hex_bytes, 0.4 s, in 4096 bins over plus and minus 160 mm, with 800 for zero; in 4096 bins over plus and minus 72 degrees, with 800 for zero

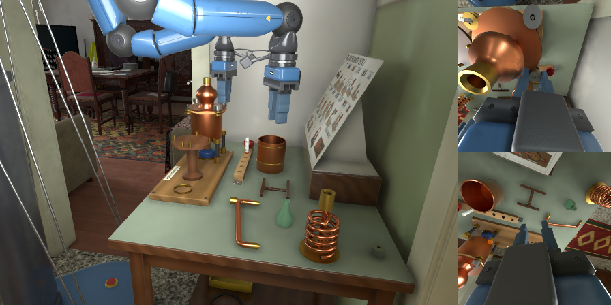R 126 181 742, 0 100 -1, 31 -1 -95, 30. L -12 187 996, 0 100 0, 39 0 92, 24. Base. Camera 1176, 1 35 94, 100 -2 0

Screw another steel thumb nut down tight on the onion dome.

800800800800800800AEA7F78018007FE804D16FFB800800800
